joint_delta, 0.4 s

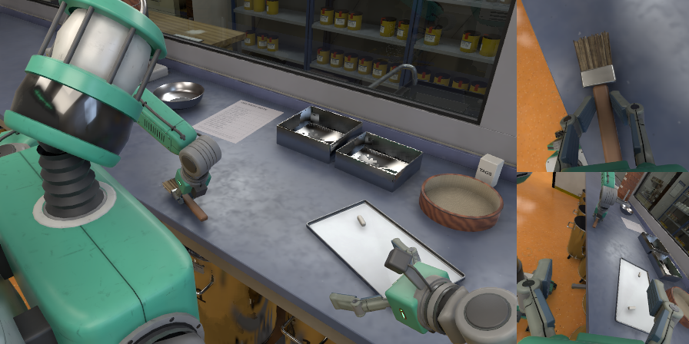R joints 154 85 27 133 -28 -39 99, 364 -238 234, 16 91 -37, 97 -7 25, 116. L joints 106 47 57 126 -104 -96 161, 403 357 32, 6 52 -85, 99 -12 0, 22. Torso joints 344. Base. Camera -76 -504 736, 54 64 -54, 76 -65 -1

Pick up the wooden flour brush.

R501500500500500499500500 L584514527516580460465479
